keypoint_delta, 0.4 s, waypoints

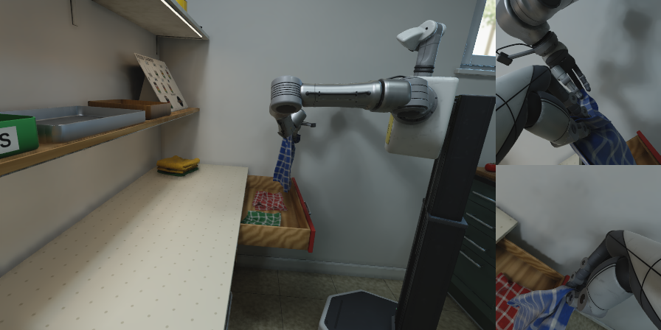R 258 213 1607, 0 98 -17, 5 17 98, 0, tips 16 36 134, 25 51 135, 7 53 136, -12 52 131. L 256 208 1433, 6 83 55, -8 56 -83, 0, tips 17 -40 135, 26 -52 135, 7 -53 137, -11 -51 131. Base. Camera 1313, 2 26 97, 100 -7 0

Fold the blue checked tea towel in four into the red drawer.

R520499501500499500500499500t501513496i498494497m499494498r500500500 L520500500498502497499497505t503477491i495512495m499509495r500500500
